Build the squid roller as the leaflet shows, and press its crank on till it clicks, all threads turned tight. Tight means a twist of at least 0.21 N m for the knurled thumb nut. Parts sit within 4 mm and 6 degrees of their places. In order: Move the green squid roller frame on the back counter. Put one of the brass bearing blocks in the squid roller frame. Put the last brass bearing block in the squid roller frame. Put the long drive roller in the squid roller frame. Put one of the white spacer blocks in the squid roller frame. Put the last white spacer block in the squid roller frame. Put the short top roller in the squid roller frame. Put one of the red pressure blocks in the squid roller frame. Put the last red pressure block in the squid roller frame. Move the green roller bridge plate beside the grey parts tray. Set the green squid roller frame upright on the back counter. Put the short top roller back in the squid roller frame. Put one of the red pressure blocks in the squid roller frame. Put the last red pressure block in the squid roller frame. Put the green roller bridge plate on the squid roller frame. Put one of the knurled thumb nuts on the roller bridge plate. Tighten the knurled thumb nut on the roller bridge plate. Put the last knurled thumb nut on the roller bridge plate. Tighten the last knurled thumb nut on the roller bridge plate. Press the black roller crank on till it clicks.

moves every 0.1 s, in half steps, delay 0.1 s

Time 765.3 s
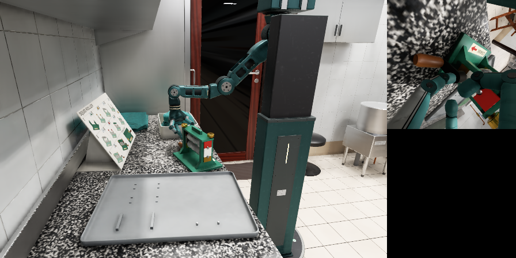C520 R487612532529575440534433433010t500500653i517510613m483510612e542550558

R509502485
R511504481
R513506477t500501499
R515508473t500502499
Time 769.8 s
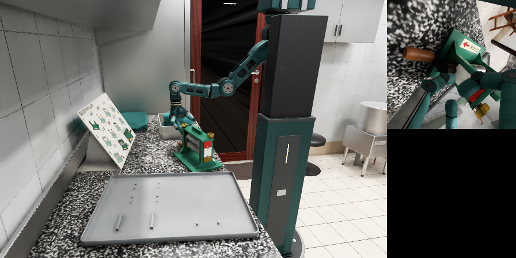C520 R489606529530575440534433434010t500501652i517510613m483510612e543552557

R500506500
hold
R498504504
R498502504t500498501
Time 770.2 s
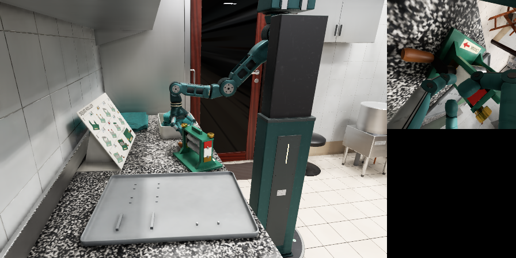C520 R489607529530574440534433434011t500502652i517510613m483510612e544552557

R496500506
R496500506t500496502
R496496506t500496502
R496490508
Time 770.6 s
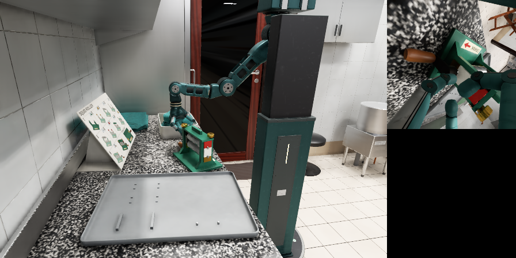C520 R488607530530574440534433434011t500502652i517510613m483510612e543551557

R496480508t500497502
R496472508t500501500
R496464508
R496460508
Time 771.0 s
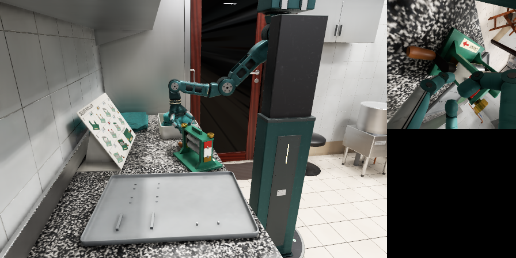C520 R487603532530574440534433434011t500498654i517510613m483510612e542551558

R498474504t500501499
hold
hold
hold
R494486504502502502500
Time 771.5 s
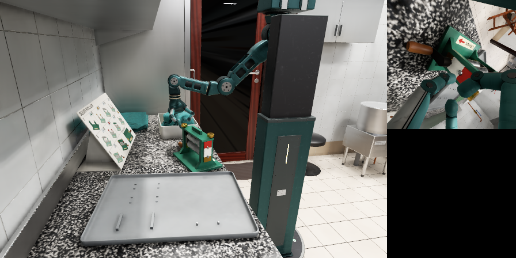C520 R487598533530574440534433434010t500500652i517510613m483510612e541550558

R490474509506504506500
R488476507511508509500
R490486501515512515500
R488496495521518523500
